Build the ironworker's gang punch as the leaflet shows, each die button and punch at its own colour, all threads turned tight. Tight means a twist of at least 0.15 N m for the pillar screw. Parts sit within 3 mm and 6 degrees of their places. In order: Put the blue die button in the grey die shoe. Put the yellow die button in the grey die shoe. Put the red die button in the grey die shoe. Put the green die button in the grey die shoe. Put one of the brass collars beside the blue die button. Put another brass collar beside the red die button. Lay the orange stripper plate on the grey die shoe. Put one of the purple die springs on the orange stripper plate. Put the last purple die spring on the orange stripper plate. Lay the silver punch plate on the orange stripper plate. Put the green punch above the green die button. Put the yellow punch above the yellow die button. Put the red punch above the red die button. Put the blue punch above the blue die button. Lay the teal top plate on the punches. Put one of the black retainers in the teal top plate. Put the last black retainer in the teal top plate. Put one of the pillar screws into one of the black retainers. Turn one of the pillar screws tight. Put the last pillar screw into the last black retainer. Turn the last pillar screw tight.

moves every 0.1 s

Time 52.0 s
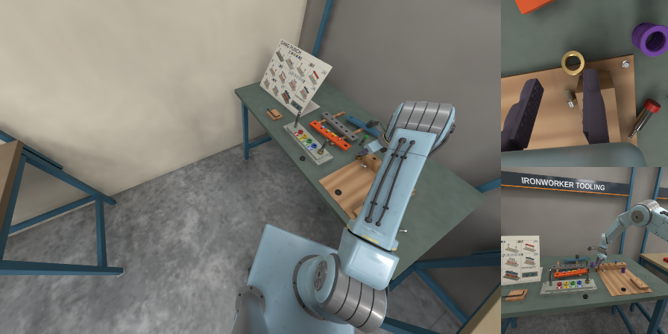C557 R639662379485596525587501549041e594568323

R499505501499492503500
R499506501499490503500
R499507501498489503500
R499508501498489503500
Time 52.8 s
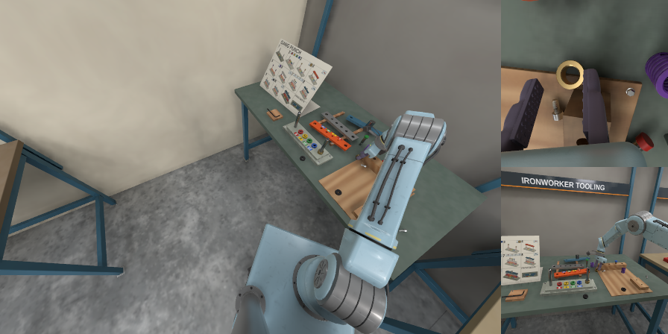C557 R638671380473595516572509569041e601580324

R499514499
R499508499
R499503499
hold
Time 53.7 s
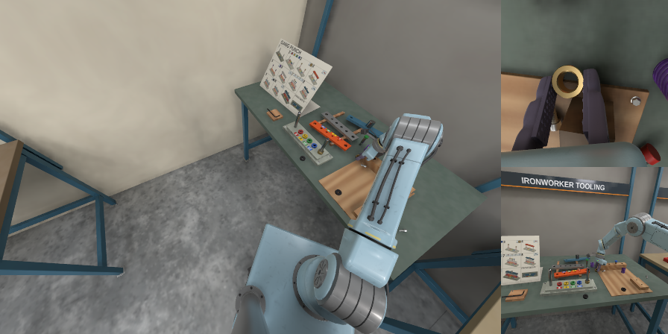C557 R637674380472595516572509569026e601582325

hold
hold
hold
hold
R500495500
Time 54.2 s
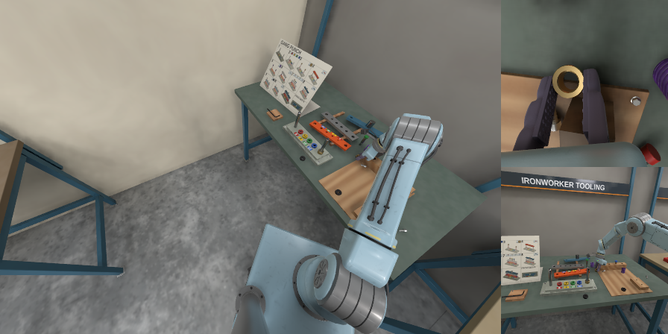C557 R637674380472595516572509569025e601582325

R498489501
R491481506501500501500
R481477513502499501500
R470478520503499502500
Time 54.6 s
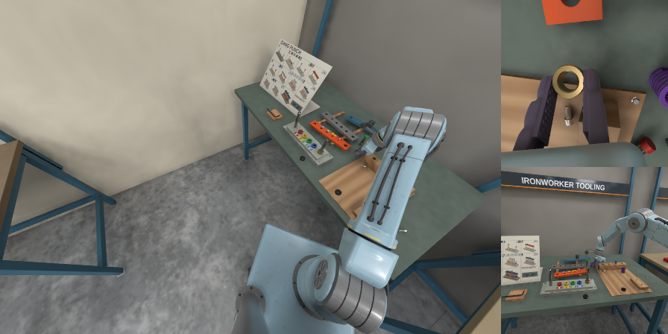C557 R632665384471594518571508570025e598577325

R463480525504499502500
R460481527505499503500
R459481527505499503500
R460481527505499503500
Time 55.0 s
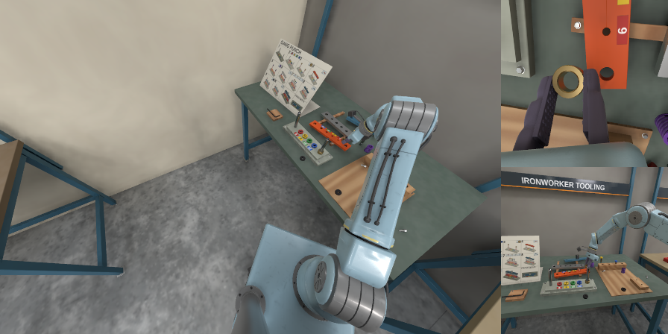C557 R614657395467591524570506572025e589571326

R459481527505499503500
R460481527505499503500
R460481527505499503500
R459482527505499503500
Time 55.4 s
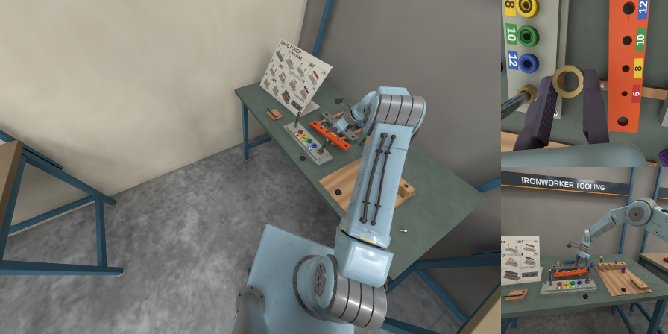C557 R596649407463588530568504573025e581568328

R459482527504499503500
R461481527504499503500
R460481526505499503500
R459481527505499503500
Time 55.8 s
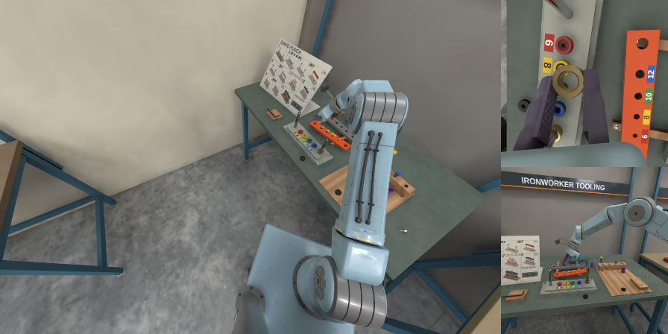C557 R578640419458584535567502574025e572567330

R460482527505500503500
R462486525504500503500
R467491522504499502500
R481501513
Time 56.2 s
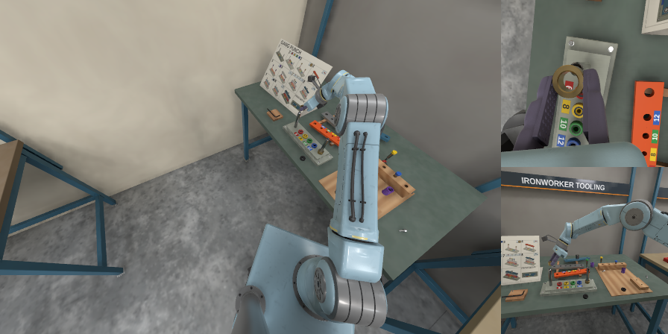C557 R562635429455580539566500575025e565570333

R493509505501500501500
R499508501
R500503500
hold
hold
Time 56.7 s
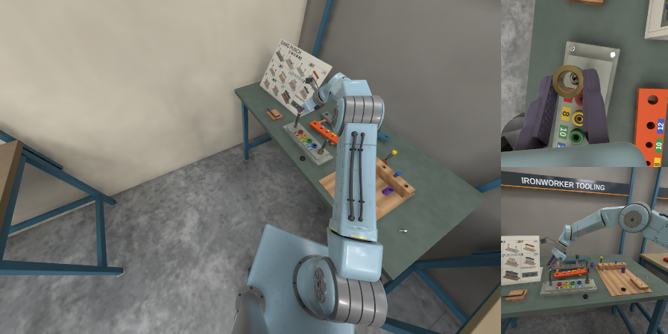C557 R561638430455580540566501575025e565572334

R501505500
R502510500
R502512500
R501513500
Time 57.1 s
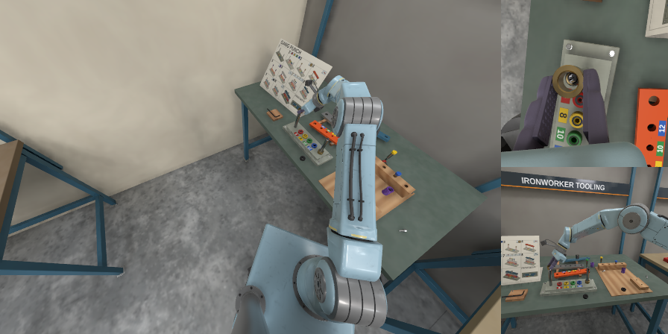C557 R562642430455580540566501575025e565574335

R500519500
R501529499
R501534499
R500536499
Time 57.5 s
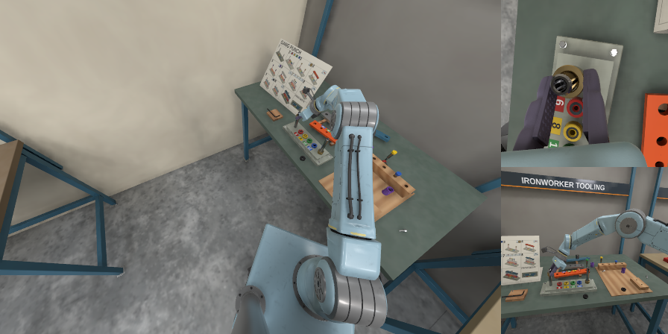C557 R562652430454580540567501575025e566579337

R500536499
R501532499
R501522499
R501514499
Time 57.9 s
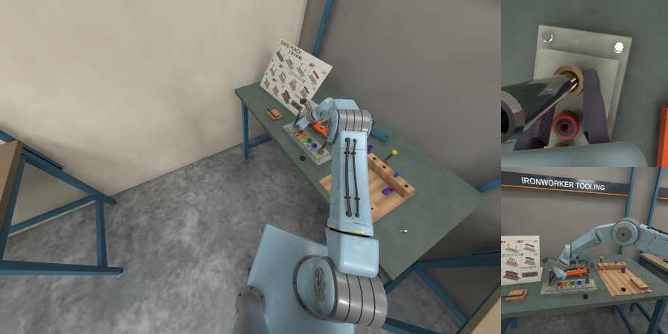C557 R562666430454580540567501575025e568587339

hold
hold
R500501499500500500510
hold
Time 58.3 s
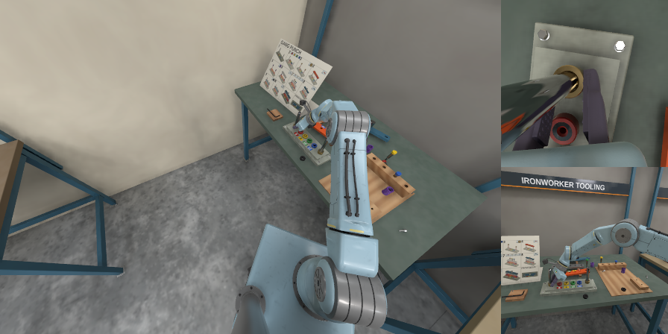C557 R562667430454579540567500574029e568588340

R500500499
R500500499
R500499499
R500494500
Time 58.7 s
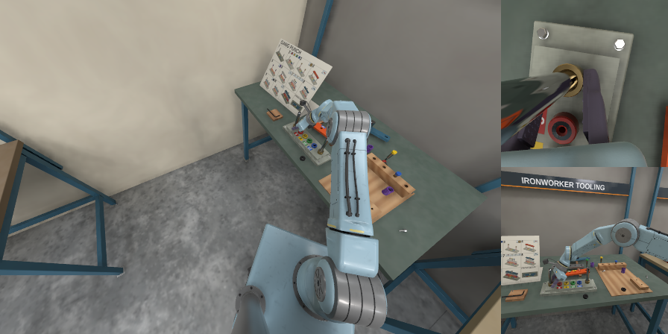C557 R562667429454579540567501574036e568588339

R501486501
R501472501
R500463500
R499458500
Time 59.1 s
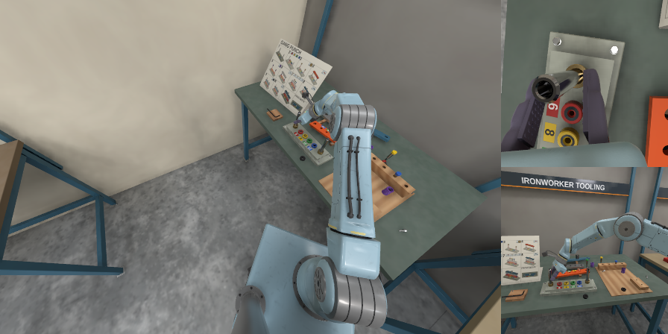C557 R562656430454579540567500575036e567581338

R503461500499500499528
R518476498496502496500
R535495494493504493500
R547510493491505491500
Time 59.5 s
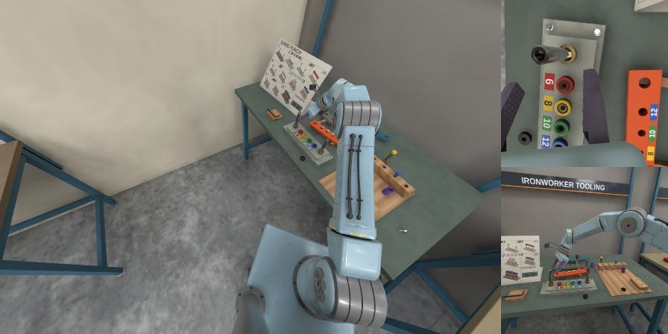C557 R573646428462585536570501572064e567577336

R552517492491505490500
R550520491490506490500
R551520491489506490500
R549518492490505491500
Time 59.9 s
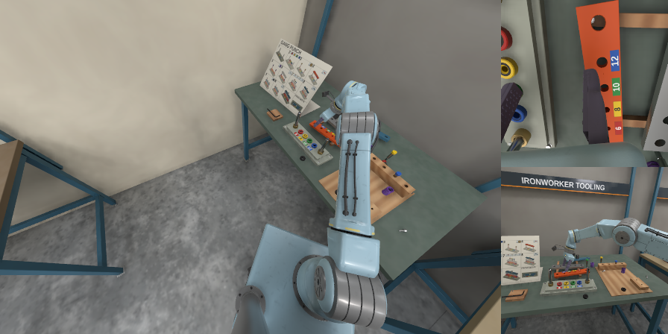C557 R593654425477594526575500566064e574588339

R543516493492505492500
R531512494494504494500
R519508497496502496500
R508504499498501498500
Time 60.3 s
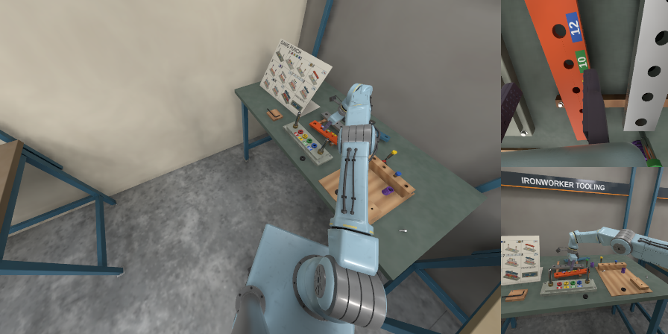C557 R607659422487598517579500562064e581601339

hold
R500499500
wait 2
R500500500
R501502499
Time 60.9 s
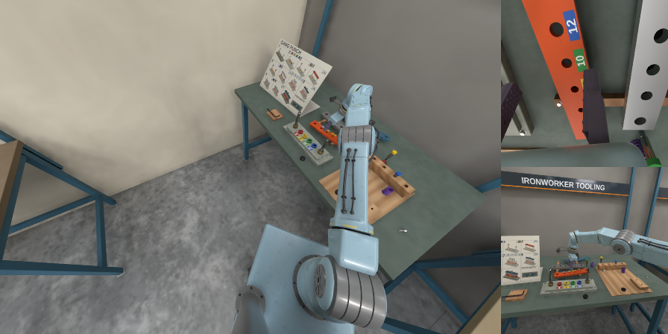C557 R608659422487598517579500562064e582601339

R503506497499500500500
R506511495
R510518492
R508521493
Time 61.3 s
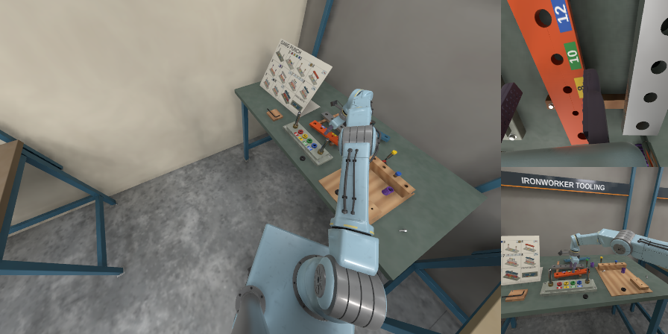C557 R610664420487598516579500562064e582602339

R504520496
R500516498499500500500
R498510498
R497505499
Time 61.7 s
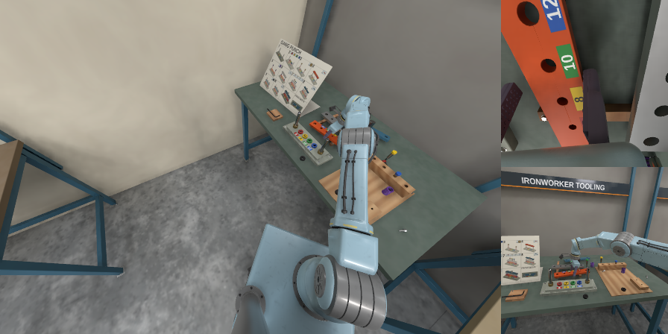C557 R611671419487598515579501562064e582604339

R498502499
hold
hold
R500501500500500500460
R499501500500500500460
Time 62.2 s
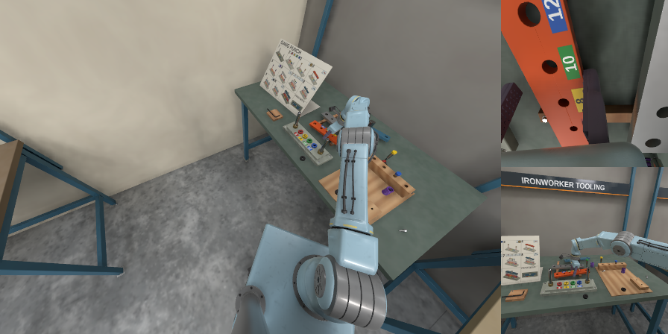C557 R611672419487598516579500562064e582603339

R499500500500500500460
hold
hold
R500500500500500500460
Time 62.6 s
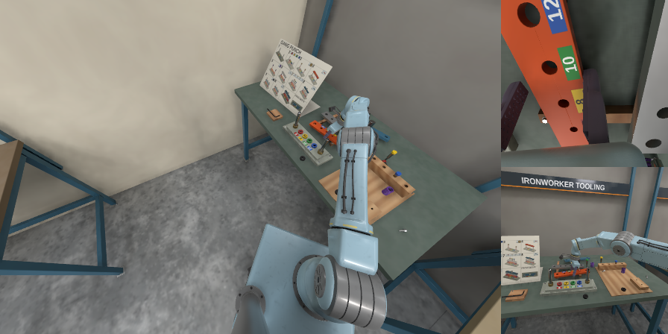C557 R610672419488598516579500562052e582603339

R500500500500500500460
R500500500500500500490
R499500500500500500490
R499500500500500500490
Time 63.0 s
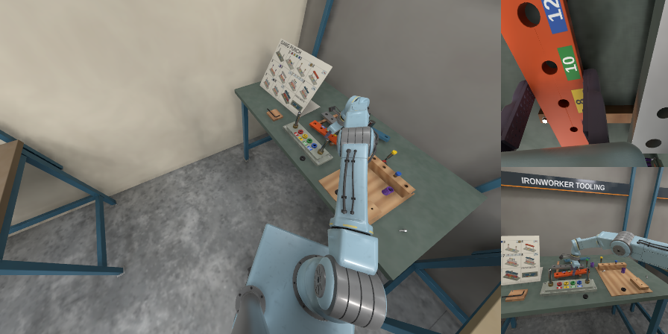C557 R610672419488598516579500562047e582603339

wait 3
R500500500
hold
hold
R500495499
R499488498
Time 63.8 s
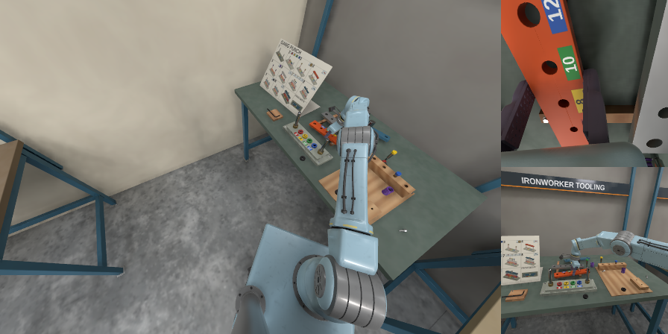C557 R610672418488598516579500561047e581602339

R498475494
R497461491
R498448493
R499442497
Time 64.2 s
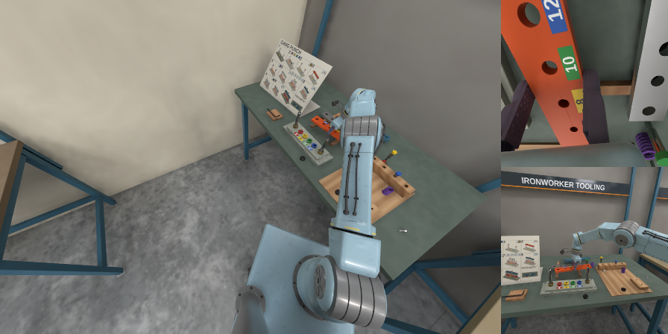C557 R610661416488598516579500562047e578589338

R498440499500497501500
R497445498500493501500
R496461497500488501500
R494478497500484500500
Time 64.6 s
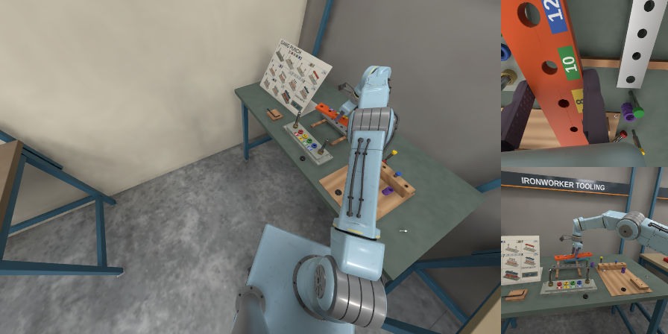C557 R609638415487598515574500568047e579581335

R492491497500482500500
R492495496500481501500
R493496496499482501500
R494497496499481500500
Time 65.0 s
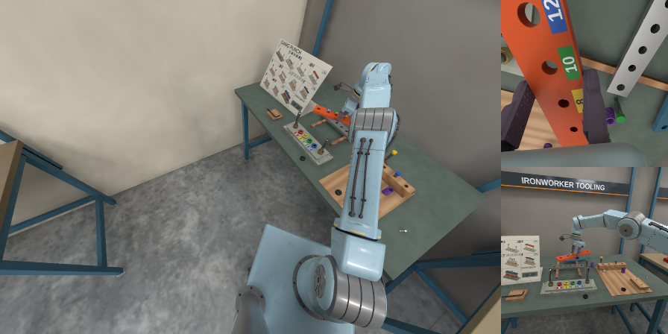C557 R605636414483598510549500587047e579582335

R493498496500482500500
R492497495500482501500
R492496495499482501500
R493497495499482500500
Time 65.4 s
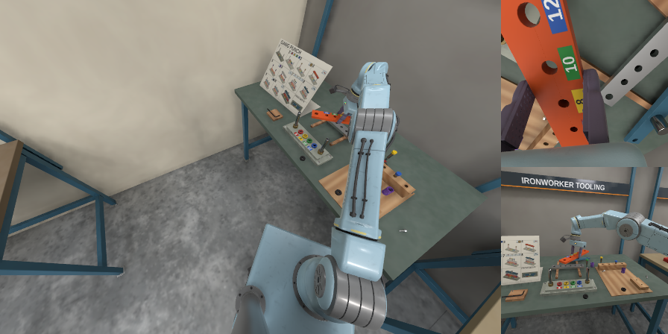C557 R602636412480598505521500598047e580582335

R493498495499482500500
R493497495499482500500
R493497495499482500500
R493497495500482500500
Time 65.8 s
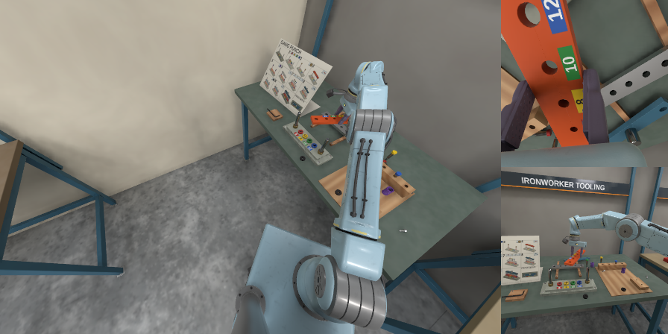C557 R599636411480598500496500600047e579583335

R493497495500482500500
R493497495499482500500
R493498496499481500500
R493498496499482500500
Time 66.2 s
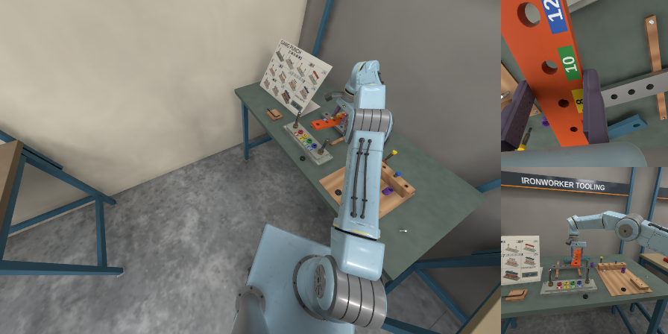C557 R596636409481598493464499593047e578583336

R493497495499482500500
R493496496499482500500
R493497496499482500500
R493498496500482500500
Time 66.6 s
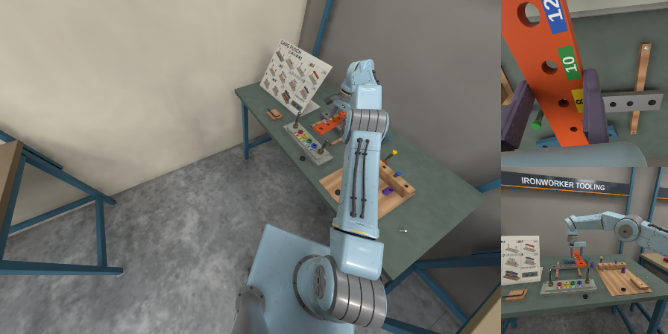C557 R593637408483598488439500579047e576584336

R494497496499482500500
R495496496499482499500
R494498496499482499500
R493496496500482499500
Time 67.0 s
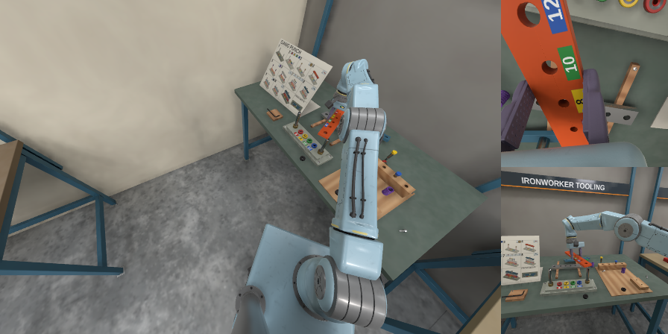C557 R590637406487598484419499559047e573583336

R493497496500481500500
R494497496499482500500
R494497496499482499500
R494496496500482499500
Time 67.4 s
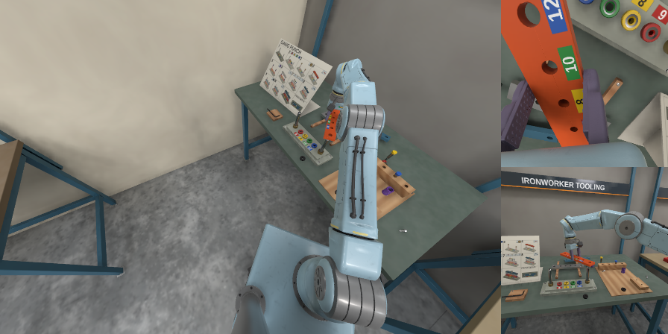C557 R588637405492598480406499533047e571580336

R494497496500482499500
R494497497499482499500
R494497497499482499500
R493497497500482499500
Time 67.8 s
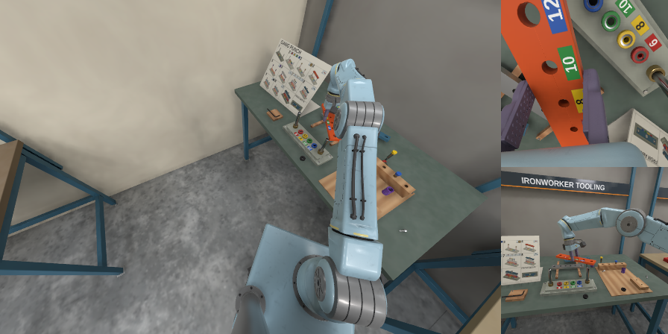C557 R585637404498598478400499505047e568577335

R494496496500482499500
R494496497500482499500
R494497497500482499500
R494497497500482499500
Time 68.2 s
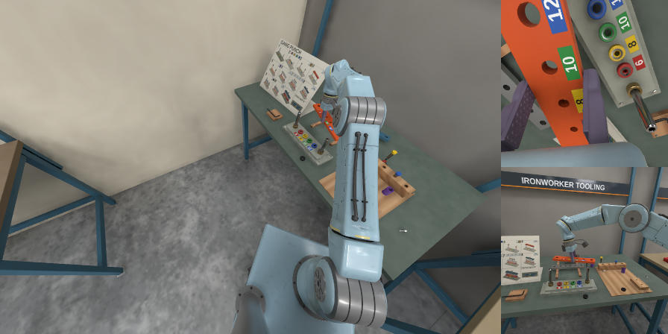C557 R582637402505598479403499477047e565573334

R494497498500483499500
R495496498500484499500
R496497498500488499500
R497496499501493499500
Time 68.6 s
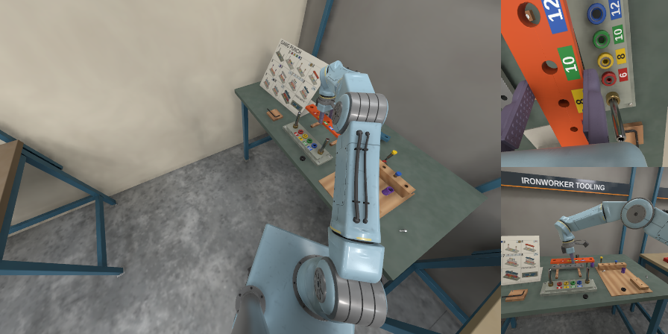C557 R580637402509598480410499455047e563569333

R499496499
hold
hold
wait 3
R501496500
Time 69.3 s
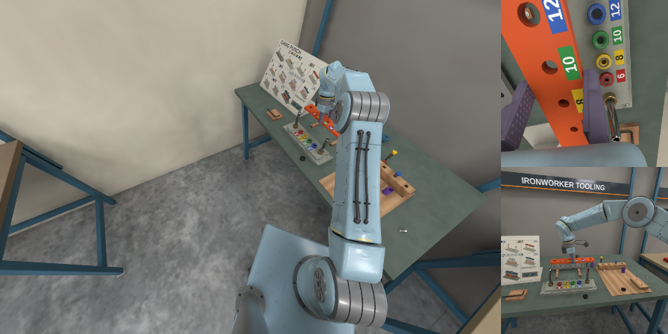C557 R580637401510598481412500452047e563568332

hold
hold
hold
R493498499
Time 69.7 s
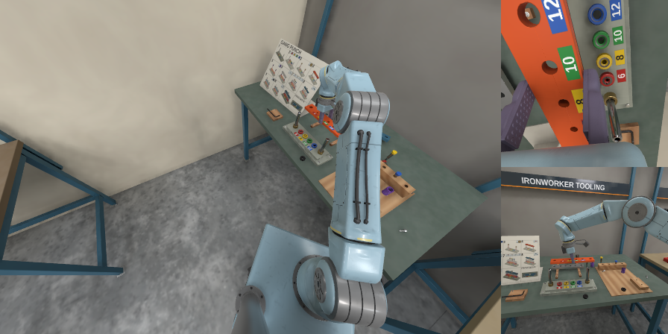C557 R580637401510598481412500452047e563568332

R486499499
R477499500501499499500
R472501500
R477504500
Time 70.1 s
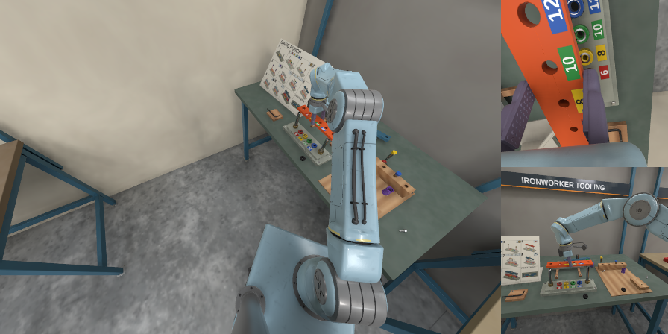C557 R570639401510598482413500452047e559567332

R486507500
R495506500
R498504499
R499503500
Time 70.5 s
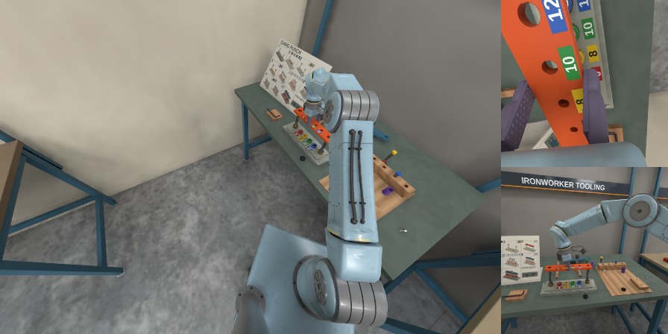C557 R567643401510598482412500452047e557568333

R500503500
R500502500
R500498500
hold
hold
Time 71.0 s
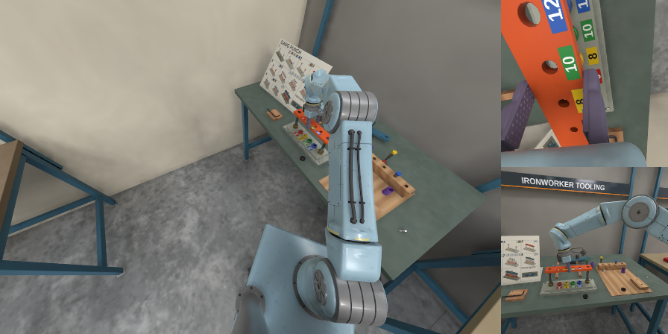C557 R567645401510598482412500452047e557569333

R500501500
R500507500
R500515500
R500519500
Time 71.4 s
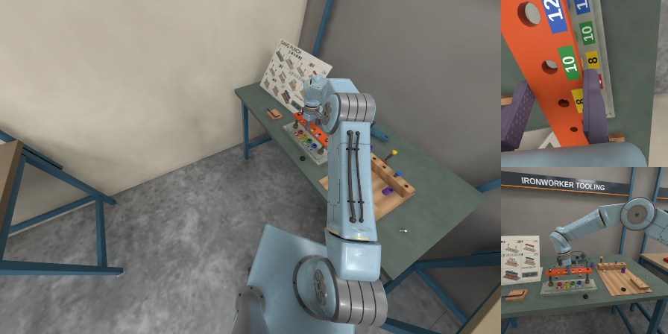C557 R567650401510598482412500452047e557570334

R500521500
R500521500
R500519500
R499517500
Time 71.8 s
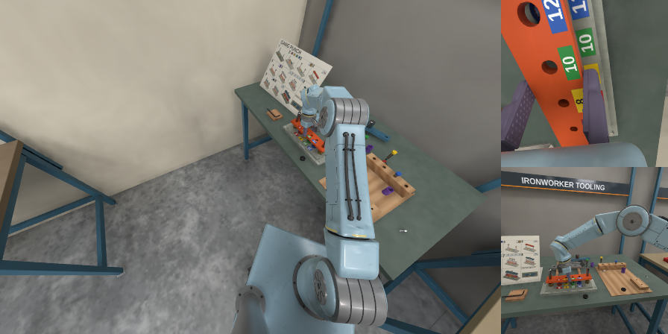C557 R567660401510598482413500452047e558576336

R500511500
R500505500
R500500500
hold
R500498500
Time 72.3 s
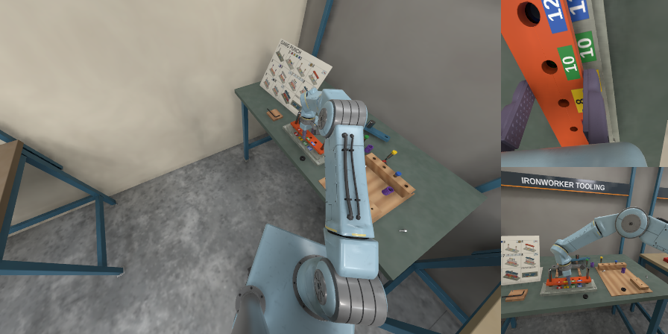C557 R567664401510598482413500452047e558577337

hold
R500501500499500500510
hold
hold
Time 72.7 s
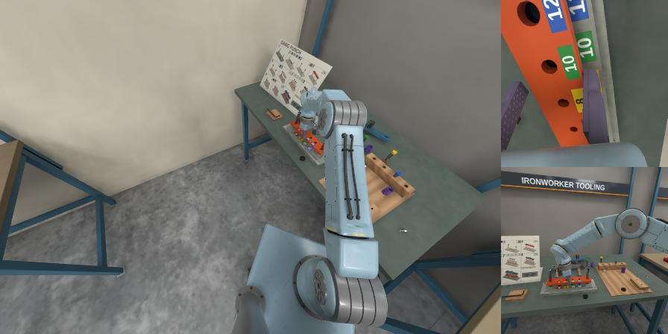C557 R567664401510598482412500452058e558578337

hold
R500500499
R499495499
R498488498500500500483
R498475499
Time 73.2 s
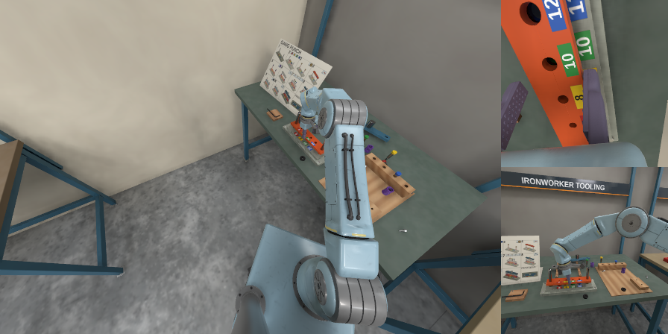C557 R567661401510598482412500452057e558576337

R499463499
R500454499
R503452497500501500500
R512458489500503500500
